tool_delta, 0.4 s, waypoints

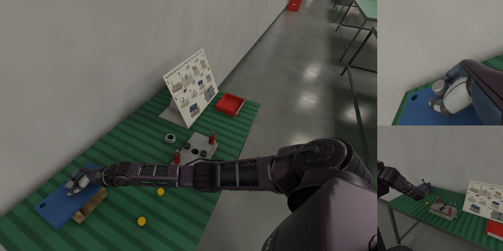R -365 594 295, -72 41 -56, -61 1 79, 10, tips 14 23 103, 15 52 104, 5 39 54, -9 36 47, -18 35 43. Base. Camera 1493, 4 69 72, 100 -5 0

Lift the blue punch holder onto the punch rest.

R497500500500499500519t499488501i498516501m500498507r500497507l500499509 B500500500
